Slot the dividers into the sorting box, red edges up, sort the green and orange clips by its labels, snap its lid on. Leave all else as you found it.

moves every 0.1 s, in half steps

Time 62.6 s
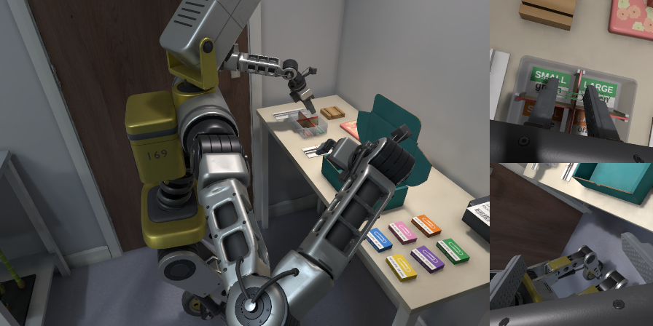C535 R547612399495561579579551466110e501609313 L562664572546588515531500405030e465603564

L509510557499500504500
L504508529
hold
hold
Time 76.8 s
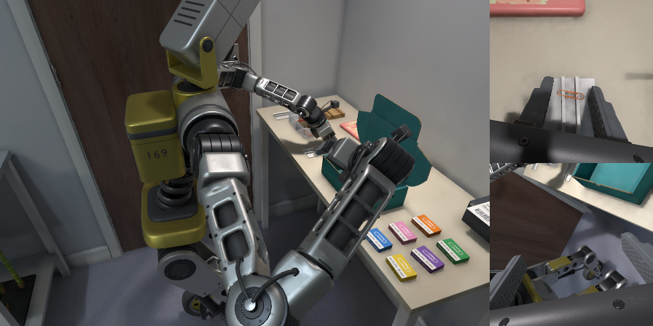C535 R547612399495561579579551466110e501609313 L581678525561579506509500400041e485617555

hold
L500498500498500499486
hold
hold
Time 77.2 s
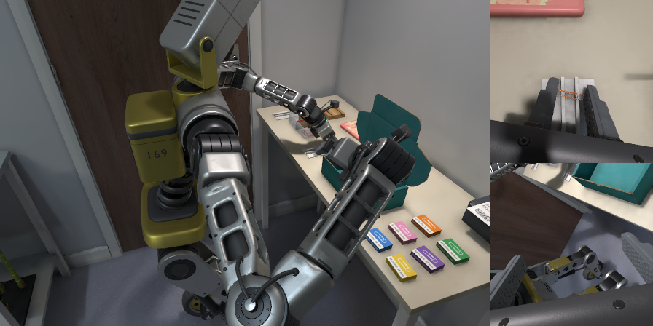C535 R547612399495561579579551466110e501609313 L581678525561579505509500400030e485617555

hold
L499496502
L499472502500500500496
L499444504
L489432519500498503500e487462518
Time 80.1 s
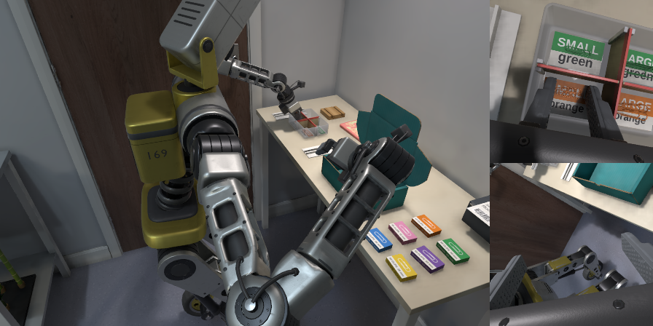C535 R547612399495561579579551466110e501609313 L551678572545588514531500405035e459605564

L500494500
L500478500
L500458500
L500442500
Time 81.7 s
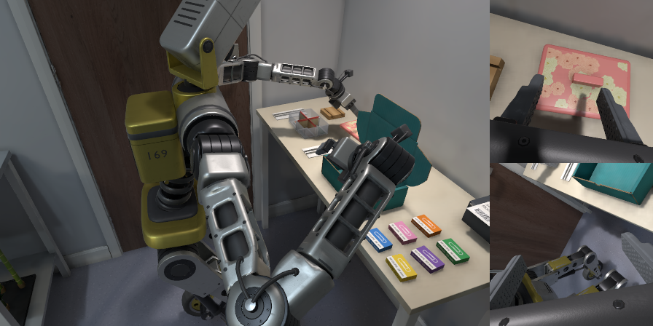C535 R547612399495561579579551466110e501609313 L603660555563574523534500406062e496610551

L550504475504500493500
L526502488
hold
hold
hold
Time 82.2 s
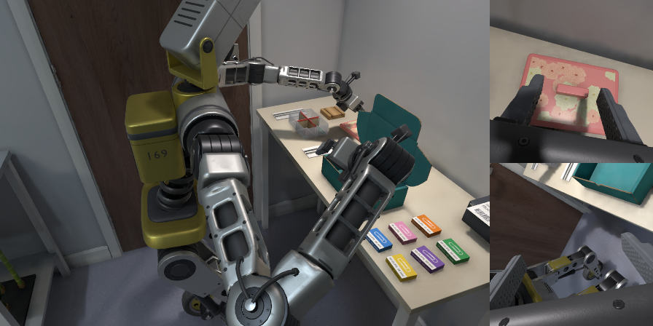C535 R547612399495561579579551466110e501609313 L608661553565572523534500406062e501611546

L510526498500498500497
L520548496500496500500
L522556495500496500500
L520550498
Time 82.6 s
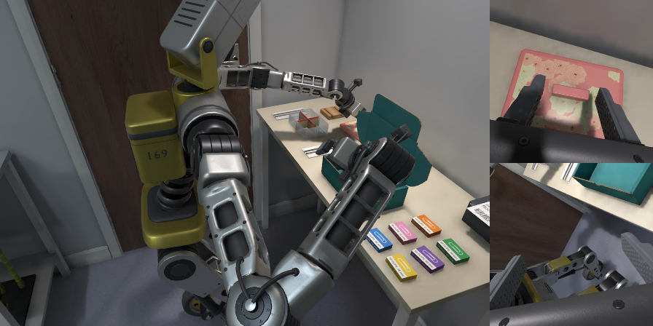C535 R547612399495561579579551466110e501609313 L612669552565572525536500407059e505615541

L516542500
L512532502
L504518501
L500506500
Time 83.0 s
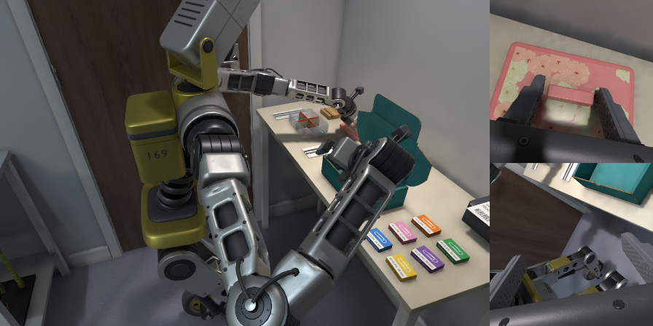C535 R547612399495561579579551466110e501609313 L614676552565572525536500407059e509618536

hold
L500500503500498500460
L500500500500500500460
L500498500500500500460
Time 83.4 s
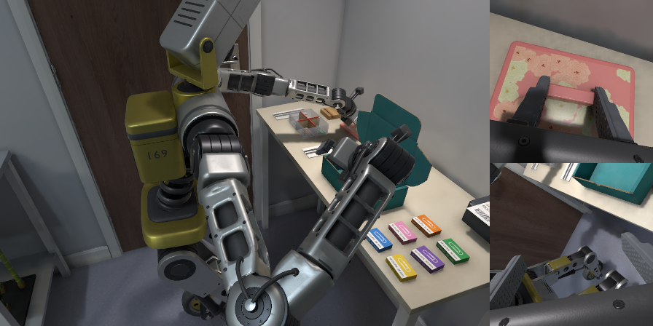C535 R547612399495561579579551466110e501609313 L614676552565572525537500407049e509618536

L500498500500500500490
L500498500500500500490
L500500500500500500490
L500496503
L499474504
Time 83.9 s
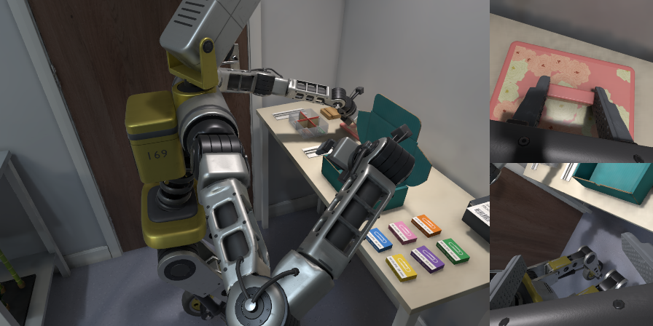C535 R547612399495561579579551466110e501609313 L614675553564572525537500407049e509618536

L495446509
L483428520
L468428531
L441446529500502503500
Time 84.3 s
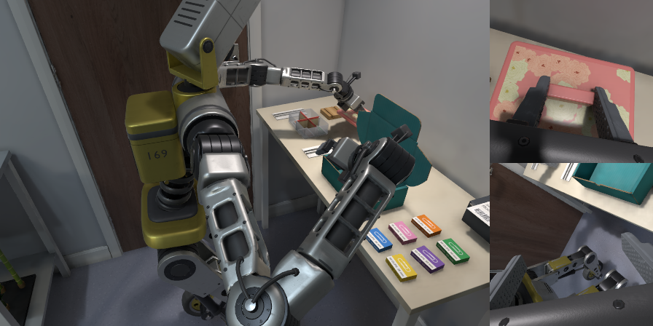C535 R547612399494561579579551466110e501609313 L609661558564572525537500407049e503612544

L415470522502504504500
L401488518502504504500
L396496514499504504500e406480554
L396500511499504504500
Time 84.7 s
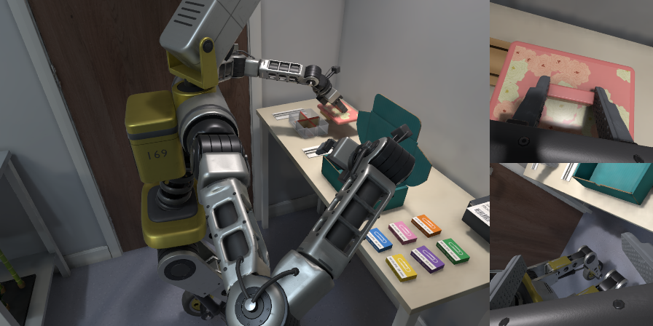C535 R547612399494561579579551466110e501609313 L587657561563574524534502406049e485608558

L393500511500504506500
L393502511500504506500
L402502511500504506500
L425512507
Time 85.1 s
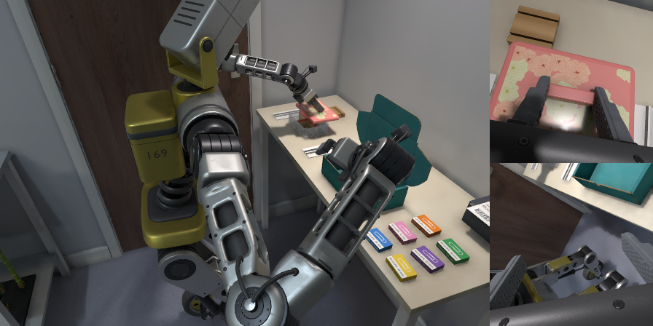C535 R547612399494561579579551466110e501609313 L566657564561576523531504405049e464603564

L451524505
L476520503
hold
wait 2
L500500500
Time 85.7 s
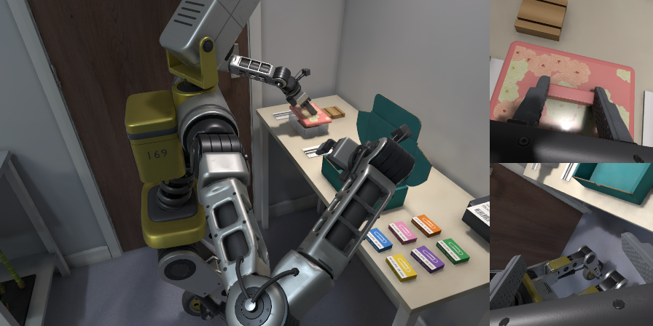C535 R547612399495561579579551466110e501609313 L561660564561576523531504405049e459602565

hold
L500508500
L500514500502502501500
L497516500
L496512502500500500500
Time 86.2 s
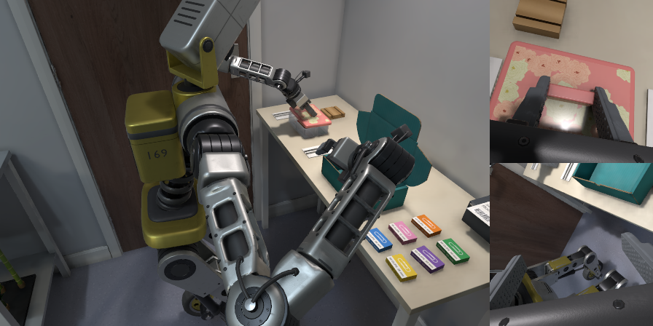C535 R547612399495561579579551466110e501609313 L561663564561576523530504405049e459603565

L493506505
L489502507
L488504505498500496500
L490508505498500493500
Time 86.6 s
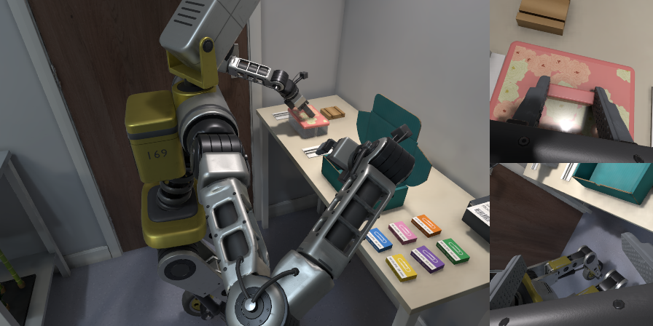C535 R547612399495561579579551466110e501609313 L559664565562575522531503405049e457602565

L493508502498500490500
L494510500498500493500
L497516500
L499522502499500502500
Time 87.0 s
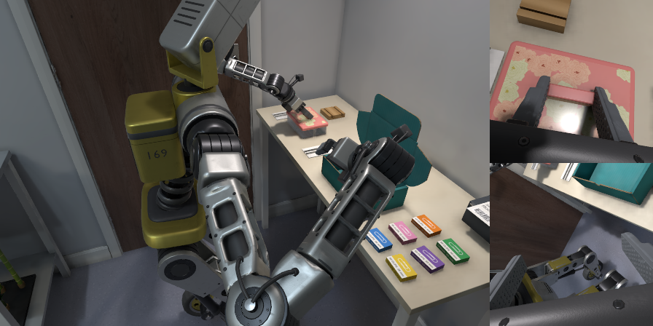C535 R547612399495561579579551466110e501609313 L558666565566572521531500405049e455602565

L497530500499500504500
L497540500499500507500
L496550502498500509500
L496558502497500510500
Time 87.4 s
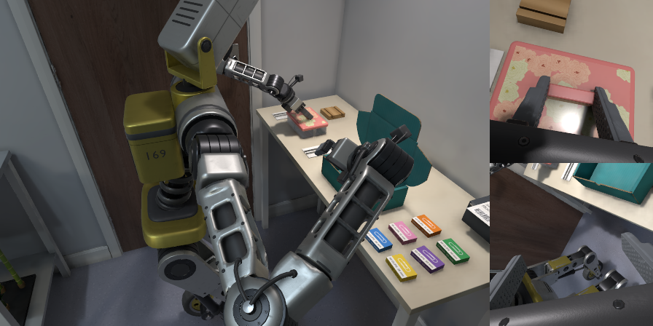C535 R546612398495561579579551466110e500609313 L558666565566572521531500405049e455603565

L496558502
L496556502
L496544502498500509500
L497530500499500507500
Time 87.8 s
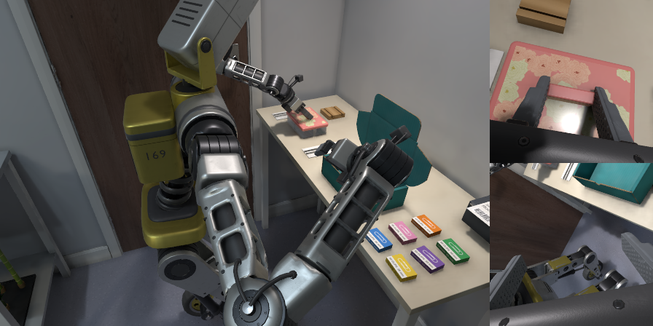C535 R547612398495561579579551466110e500609313 L558666566566572521531500405049e455603565

L499514502499500504500
L499502502500500503500
L499492502
L499482502
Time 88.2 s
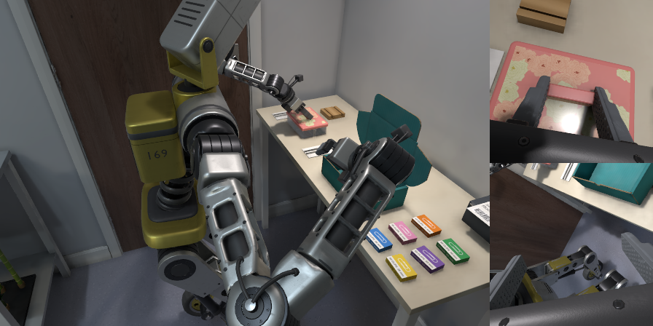C535 R547612399494561579579551466110e501609313 L558666566566572521531500405049e454603565

L503474500
L501478498
L500486500
hold
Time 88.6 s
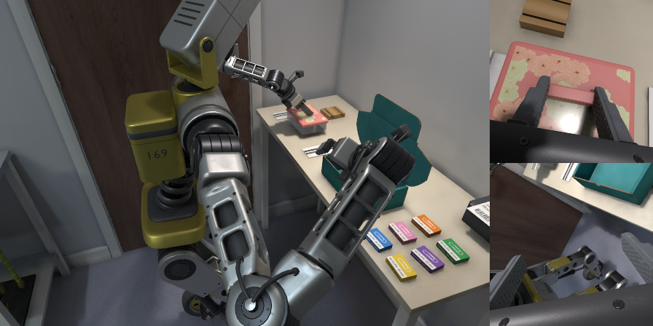C535 R547612399495561579579551466110e501609313 L558662566565573521531500405049e453601565

hold
hold
hold
hold
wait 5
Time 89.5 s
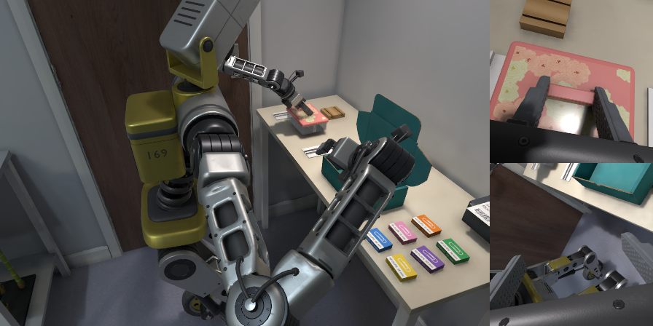C535 R547612399495561579579551466110e501609313 L558662566565573521531500405049e453601565

L500508500500500497500
L501518498
L500522500
L500520500501500498515
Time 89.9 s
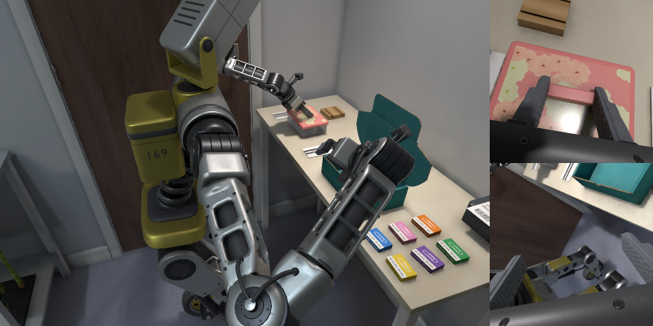C535 R547612399495561579579551466110e501609313 L558665566566572521531500405049e454602565

L498512499
L498504499
hold
L499496502
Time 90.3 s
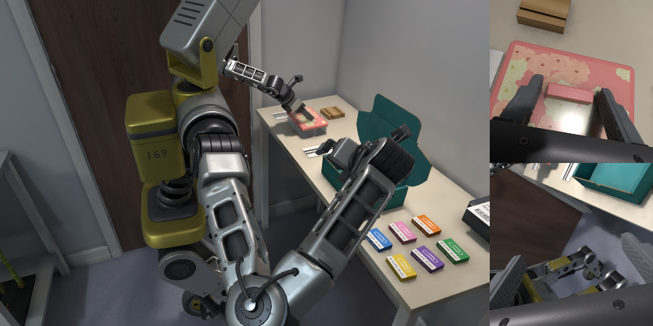C535 R547612399495561579579551466110e501609313 L558666565567571522531500405064e454603565

L493474499
L484446494
L471424491
L464416487
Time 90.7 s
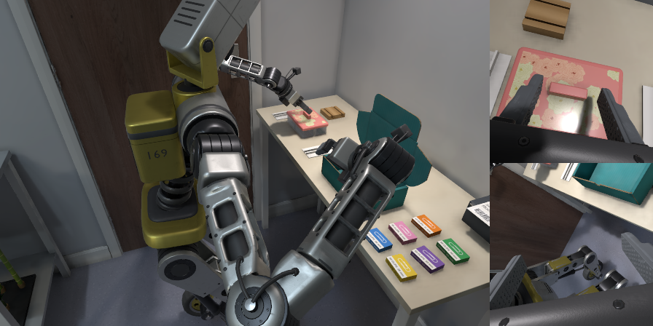C535 R547612399494561579579551466110e501609313 L554656565567571522531500405064e449599565

L465428489
L474446491
L485472495
hold
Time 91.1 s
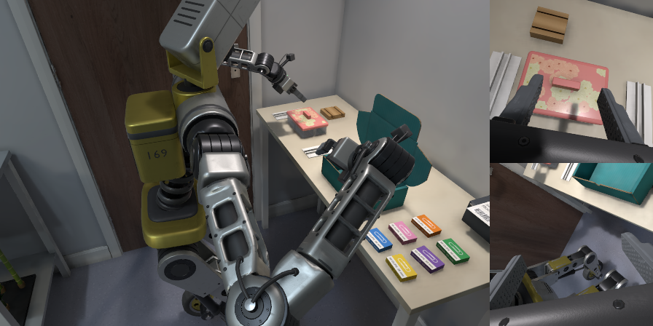C535 R547612399494561579579551466110e501609313 L548644562567571522531500405064e442594564

L500500500
hold
hold
hold
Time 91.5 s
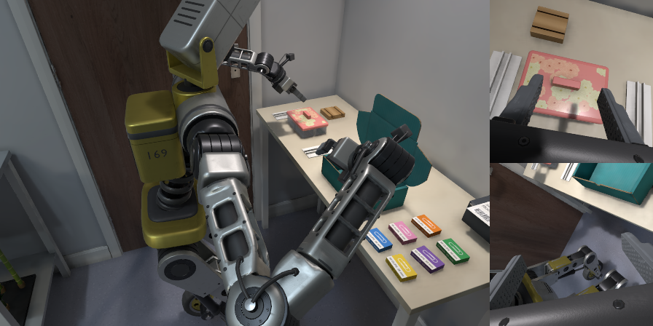C535 R547612399495561579579551466110e501609313 L548644562567571522531500405064e442594564

hold
hold
hold
hold
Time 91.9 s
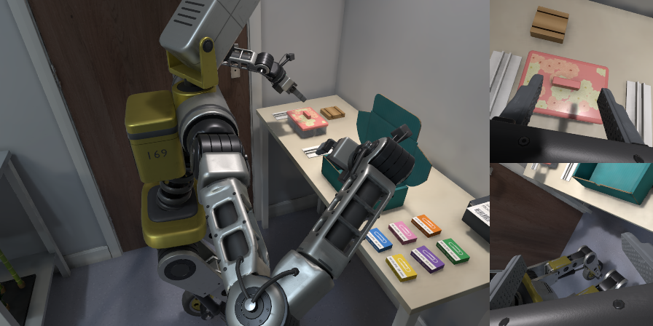C535 R547612399495561579579551466110e501609313 L548644562567571522531500405064e442594564

done
